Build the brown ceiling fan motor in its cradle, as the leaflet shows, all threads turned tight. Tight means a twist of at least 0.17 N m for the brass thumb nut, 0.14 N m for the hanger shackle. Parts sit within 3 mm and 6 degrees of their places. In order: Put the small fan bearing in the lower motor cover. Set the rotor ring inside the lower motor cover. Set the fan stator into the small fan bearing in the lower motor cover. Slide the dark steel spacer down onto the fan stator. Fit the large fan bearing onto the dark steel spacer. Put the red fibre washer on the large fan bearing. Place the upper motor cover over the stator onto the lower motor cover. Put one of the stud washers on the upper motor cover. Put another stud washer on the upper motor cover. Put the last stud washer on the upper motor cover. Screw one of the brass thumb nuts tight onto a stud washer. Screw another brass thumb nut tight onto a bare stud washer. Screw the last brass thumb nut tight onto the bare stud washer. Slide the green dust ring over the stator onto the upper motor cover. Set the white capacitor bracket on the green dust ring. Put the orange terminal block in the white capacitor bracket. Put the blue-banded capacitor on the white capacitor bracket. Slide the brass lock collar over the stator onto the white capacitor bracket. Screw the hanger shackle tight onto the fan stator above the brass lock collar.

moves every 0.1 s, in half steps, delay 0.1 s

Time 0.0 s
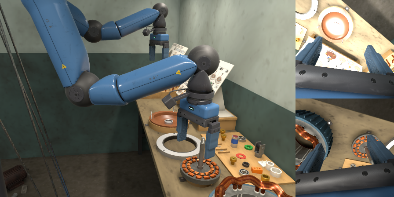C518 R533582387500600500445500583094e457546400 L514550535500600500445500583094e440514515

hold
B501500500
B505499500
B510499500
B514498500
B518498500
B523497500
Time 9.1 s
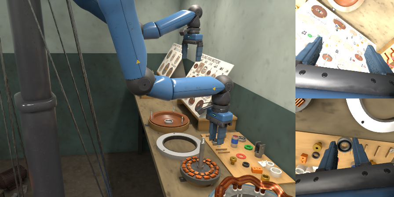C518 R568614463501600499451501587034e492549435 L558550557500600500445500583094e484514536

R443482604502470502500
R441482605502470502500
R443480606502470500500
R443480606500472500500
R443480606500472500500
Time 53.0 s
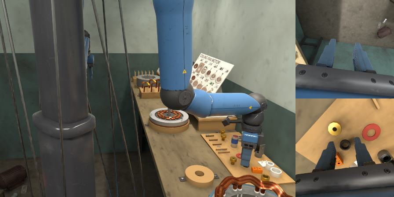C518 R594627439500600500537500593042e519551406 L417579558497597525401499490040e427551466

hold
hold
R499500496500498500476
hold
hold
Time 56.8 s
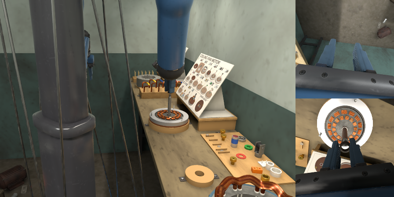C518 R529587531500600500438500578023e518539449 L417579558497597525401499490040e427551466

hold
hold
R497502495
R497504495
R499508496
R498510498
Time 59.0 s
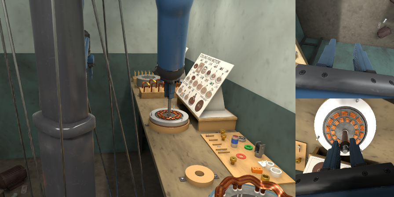C518 R529594531500600500438500578023e518539448 L417579558497597525401499490040e427551466

R498540498
R498544498
R499544496
R499544496
R497544495
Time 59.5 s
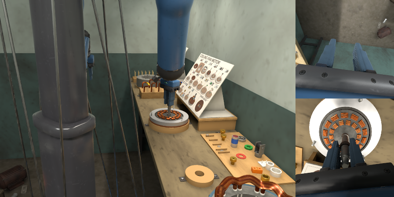C518 R529605531500600500438500578023e518539448 L417579559497597525401499490040e427551466

R497540495
R498528498
R497528493500500502510
R497530493500500502509
hold
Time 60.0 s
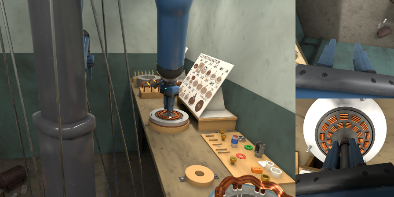C518 R529611531501600501438499578022e518538450 L417579558497597526400500490040e427551466

hold
hold
hold
hold
hold
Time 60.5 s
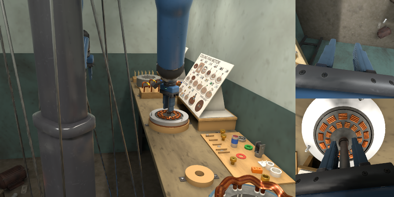C518 R529611532500600502438499578031e518539449 L417579558497597526401500490040e427551466

hold
hold
R498512489
R495496487
R485484484
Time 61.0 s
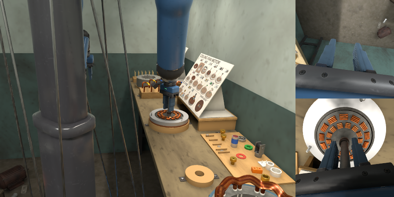C518 R529611531500600501438499578031e518539448 L417579558497597526401500490040e427551466

R473474475498500500525
R474482463500500500500
R485494458500502500500
R513502454500508498500
R542506452503514495500
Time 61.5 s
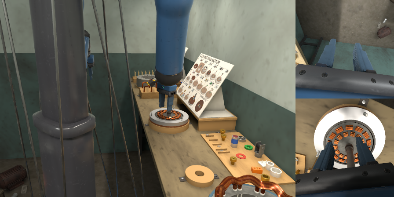C518 R524607524500600500438500579055e516543441 L417579558497597526401500490040e427551466

R567508441504518493500
R584508431504522493500
R593508425504524493500
R597508426504524491500
R602506433505524489500
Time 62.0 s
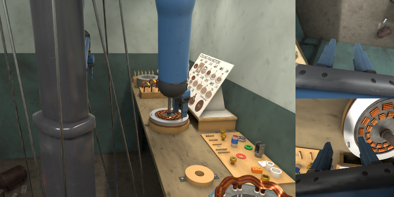C518 R544609507506600503454500589056e518549424 L418579559497597525401499490040e427551466

R608506443504524491500
R615508455502524490500
R619508466503524488500
R620508476503522488500
R623506481500522490500
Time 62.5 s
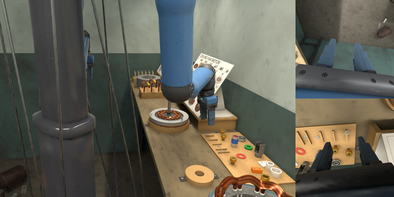C518 R577611492517598504477500597056e524549419 L417579558497597525401500490040e427551466

R619504484500522490500
R610504486502520490500
R589506490502518492500
R563510494501514494500
R536526496
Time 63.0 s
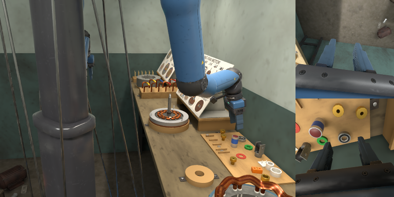C518 R606613488524597501496500600056e536545427 L417579558497597526401499490040e427551466

R515542497
R503540497500500498500
R498528498
R498514498
hold
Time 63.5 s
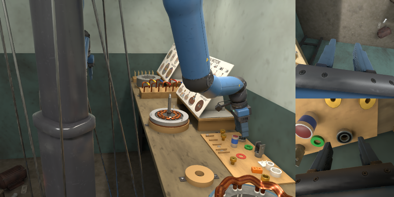C518 R610621488526597501498500600056e538544429 L417579558497597525401499490040e427551466

R497500497
hold
hold
hold
R501514496
R501528496
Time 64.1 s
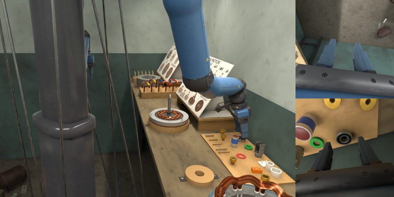C518 R610622488526597501498500600056e538544429 L417579558497597525401499490040e427551466

R499528496
R497522495
hold
R497502497
R497500497498500498476
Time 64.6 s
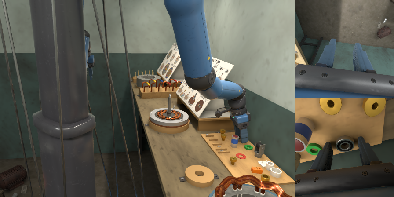C518 R611628488526597501498500600056e540543431 L417579559497597525401499490040e427551466

hold
R499498496500500500500
hold
hold
hold
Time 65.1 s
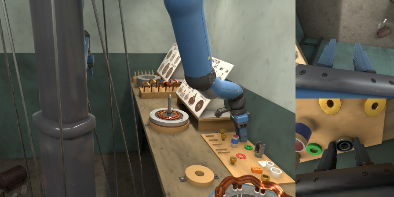C518 R611628488526597500498500600038e540542431 L417579558497597525401499490040e427551466

hold
R497500497500500500493
R497500497500500500504
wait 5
R497482497
R495464497
R482456500500498500500
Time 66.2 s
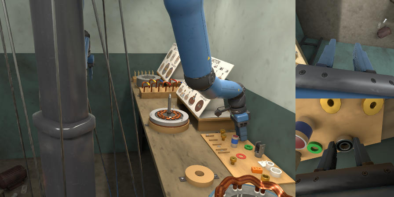C518 R611626488526597500498500600038e540543431 L417579559497597525401499490040e427551466

R464456504500492500500
R437458508500484500500
R413458513500480500500
R396454517500476500500
R387450519500474500500
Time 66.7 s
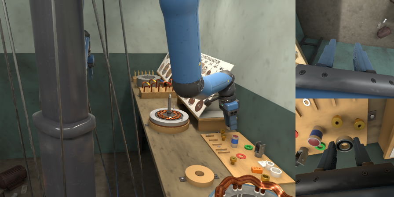C518 R595613491526596504485500599038e530547424 L417579558497597525401499490040e427551466

R385450525500472500500
R388450532500472502500
R392450543500472502500
R394450552502470500500
R400450561502470500500
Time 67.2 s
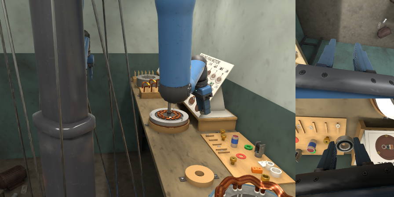C518 R565599501524596510460500591038e519550417 L417579558497597526401499490040e427551466

R404448570500472502500
R408448577500472502500
R414450581500472500500
R423454575500474500500
R434460563500478500500
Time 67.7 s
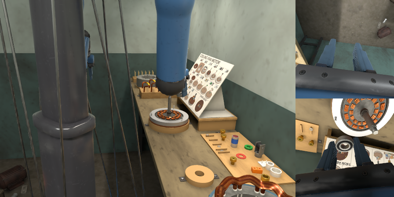C518 R540585522521596516437501577038e516547429 L417579559497597525401499490040e427551466

R450472546502484502500
R467486529502488502500
R482510514
R490528506
R496532499
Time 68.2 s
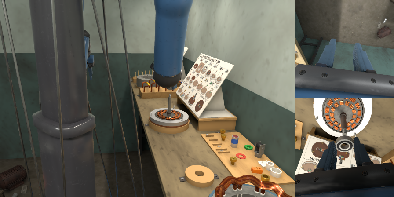C518 R530582532518597518428500570038e514544440 L417579558497597525401499490040e427551466

R498526498
R498514498
hold
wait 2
R498502498
R498504498
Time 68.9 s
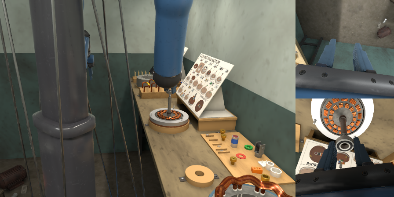C518 R530586532518597519428500570038e514544439 L417579558497597525401499490040e427551466

R498508498
R497510497
R497510497
R498510498
R499510496
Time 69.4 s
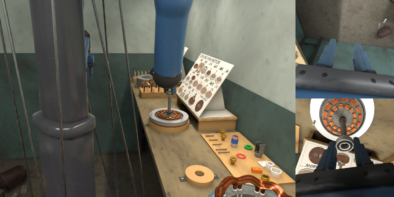C518 R530589532518597519428500570038e514544439 L417579559497597525401499490040e427551466

R499510496
R498510498
R498510498
R497510497
R497510497
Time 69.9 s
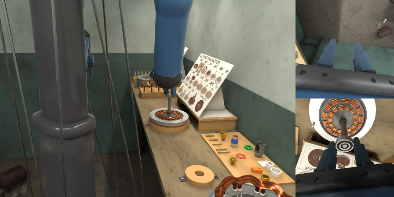C518 R530591532518597519428500570038e514544438 L417579558497597525401499490040e427551466

R498510498
R499510496
hold
hold
hold
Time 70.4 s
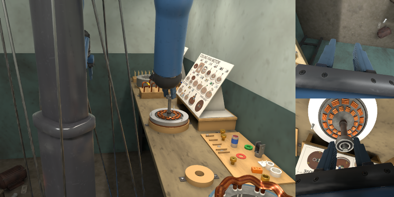C518 R530594532518597519428500570038e514544438 L417579558497597525401499490040e427551466

R498518498
R498536498
R498546498
R497550497
R497550497
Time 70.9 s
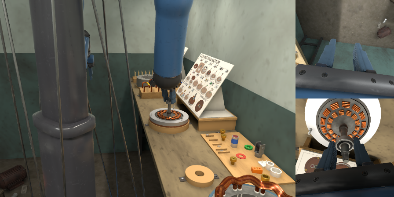C518 R530603532518597518428500570038e514545438 L417579559497597525401499490040e427551466

R499548496
R499536496
R498522498500500500510
R497510497500500500509
hold
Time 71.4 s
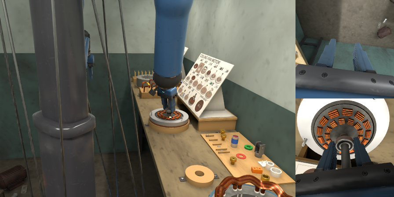C518 R530611532518597519428500570038e514544438 L417579558497597526401499490040e427551466

R499504496
hold
hold
hold
hold
R497486495
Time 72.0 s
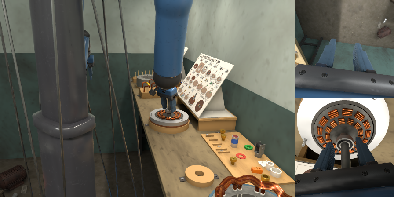C518 R530611532518597519428499570047e514544438 L417579558497597525401500490040e427551466

R494468492
R484466482
R475474467500500498508
R479486458500502500500
R492500453498504502500
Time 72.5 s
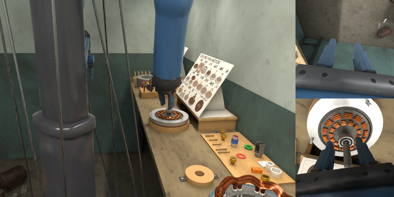C518 R527604527518596519428500570047e513546434 L417579559497597525401499490040e427551466

R522508448497510503500
R548510441497518505500
R569510430495522505500
R585512417495526505500
R590514410494528507500
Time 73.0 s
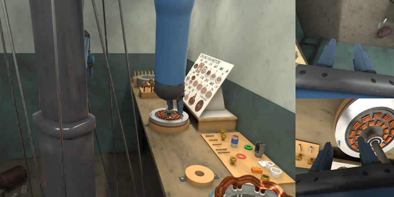C518 R539606511516598513440500580055e515549422 L417579559497597525401500490040e427551466

R590514410494528507500
R590512410494528507500
R591514408494528507500
R592514410496528507500
R592514412496528507500
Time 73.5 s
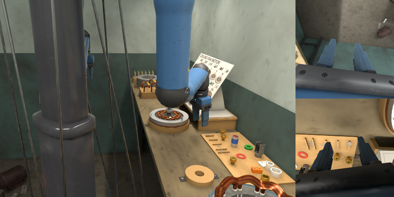C518 R564610486511599505463499593055e516551410 L417579558497597526401500490040e427551466

R592514410496528507500
R590512410496528507500
R587512415498526508500
R579512424499524506500
R561510440497520505500
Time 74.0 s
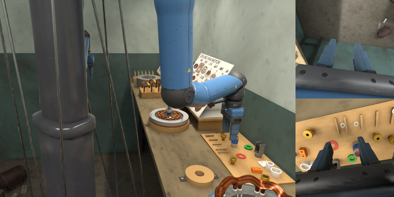C518 R588613462503600502489499599055e520551409 L417579558497597525401500490040e427551466

R542512458497516503500
R526528475
R513544487
R506544493
R501534496500500500500
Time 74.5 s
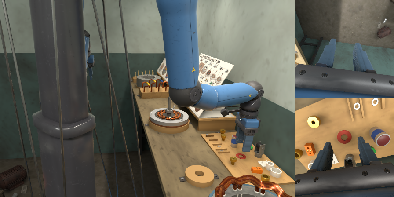C518 R597622454500600500498500600055e526550411 L417579558497597525401499490040e427551466

R498518498
hold
hold
R497516497
R497530497
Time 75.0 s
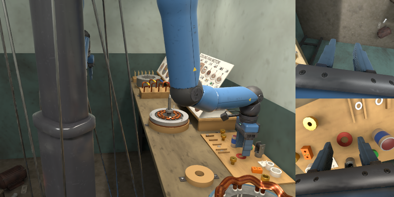C518 R597624454500600500498500600055e527550411 L417579558497597525401499490040e427551466

R498530500
R498522500
R497512497
hold
hold
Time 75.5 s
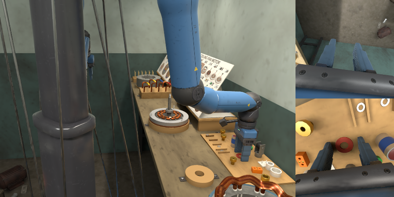C518 R597630454500600500498500600055e528550412 L417579558497597525401499490040e427551466

R499502496500500500478
hold
R498504498
hold
hold
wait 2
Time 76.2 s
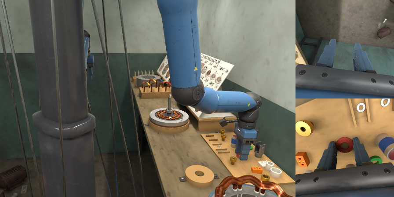C518 R597630454500600500498500600037e528550412 L417579558497597525401500490040e427551466

hold
R498504498500500500494
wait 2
R498484498
R496468499
R490462506500496500500
R482462516500492500500
R467464536500488500500
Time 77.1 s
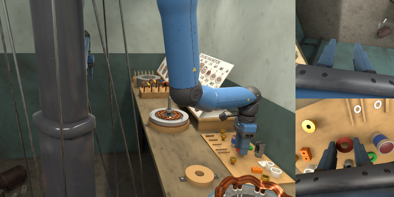C518 R596623455500600500496500600037e526550411 L418579558497597525401499490040e427551466

R451468552500482500500
R437464568500476500500
R429458578502474500500
R423454583502472502500
R421454584500470502500
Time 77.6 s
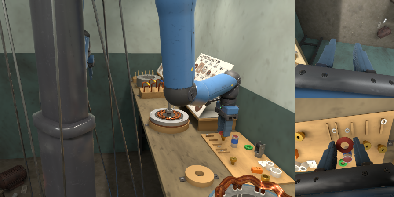C518 R580612473501600500476500597037e522550412 L417579559497597525401499490040e427551466

R421454586500470500500
R423454587502470500500
R423452587502470502500
R423452585502470502500
R423454585500470500500
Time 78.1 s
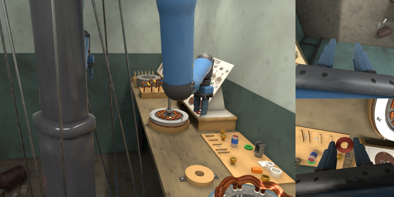C518 R559599498501600500449500586037e522549421 L417579558497597526401499490040e427551466

R423454587500472500500
R423452587502472502500
R423454583502470502500
R432458573500474500500
R441464560500478500500
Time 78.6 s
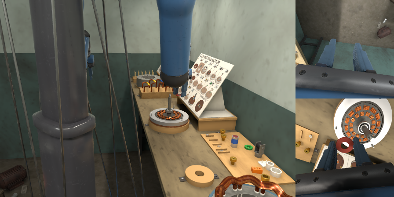C518 R539586522500600500427500568037e521543440 L417579559497597525401499490040e427551466

R457476544502484500500
R473492527502488500500
R485512513
R493528505
R496532499500500500500
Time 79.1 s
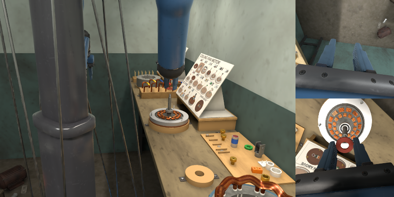C518 R530584532500600500420500559037e518538450 L417579558497597525401499490040e427551466

R499526496
R499514496
hold
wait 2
R499502496
R499506496
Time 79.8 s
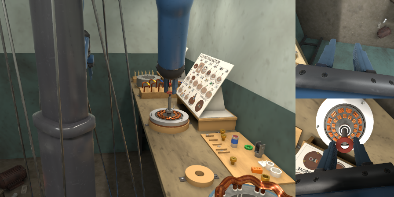C518 R530588532500600500420500559037e518539449 L417579558497597525401499490040e427551466

R498508498
R497510497
R497510497
R499510496
R499510496
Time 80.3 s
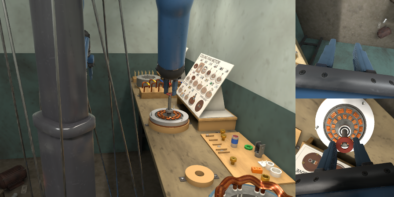C518 R530590532500600500420500559037e518539449 L417579559497597525401499490040e427551466

R498510498
R498510498
R498510498
R497510495
R497510495
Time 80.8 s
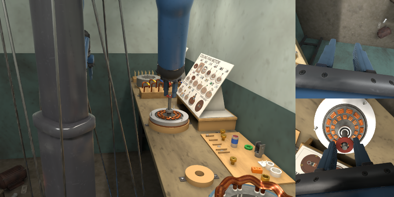C518 R530593532500600500420500559037e518539449 L417579558497597525401499490040e427551466

R498510498
R498508498
R498504498
hold
hold
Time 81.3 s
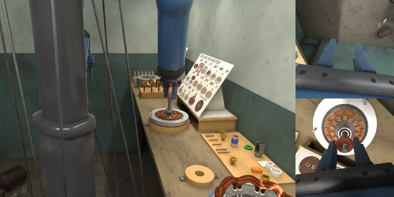C518 R530595532500600500420500559037e518539449 L417579558497597525401499490040e427551466

R499514496
R499530496
R498540498
R497542497
R497542495
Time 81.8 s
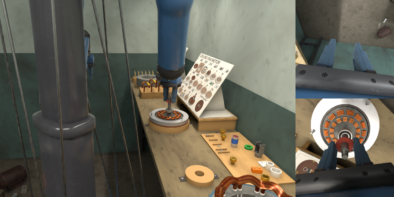C518 R530601532500600500420500559037e518539449 L417579558497597525401499490040e427551466

R499540496
R499530496
R497518495500500500510
R497508495500500500509
hold
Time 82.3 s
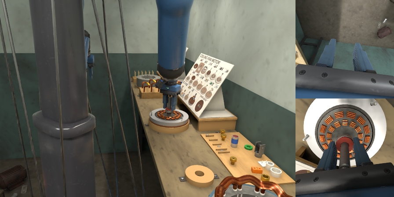C518 R530611532500600500420500559037e518538450 L417579558497597525401499490040e427551466

hold
hold
hold
hold
hold
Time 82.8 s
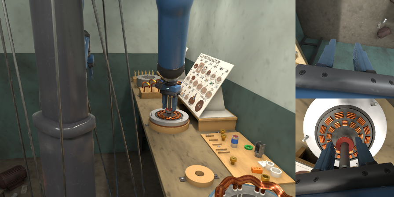C518 R530611532500600500420500559046e518538450 L417579558497597525401499490040e427551466

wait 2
R499482496
R495466493
R486466480
R479474466
R482486455
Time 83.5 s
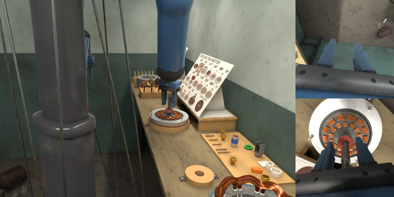C518 R528604529500600500420500559046e518540447 L417579559497597525401499490040e427551466

R491496451500500500521
R504502458500508500500
R517504463500516498500
R534504450500522498500
R549504431499526496500
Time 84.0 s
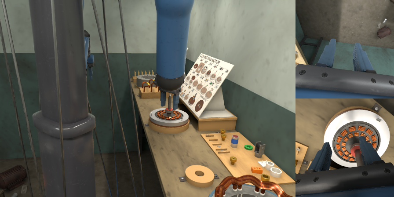C518 R531603516501600500426500568067e517546433 L417579559497597525401500490040e427551466

R561506413499530496500
R570506401501534496500
R573506396501536496500
R573506398499538494500
R575506398499538494500
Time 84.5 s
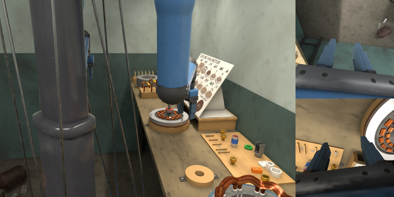C518 R548604492504600500449502586067e517550416 L417579558497597526401500490040e427551466

R575508398499536496500
R575508398499536496500
R575506398499538494500
R575506396499538494500
R575506396499536494500
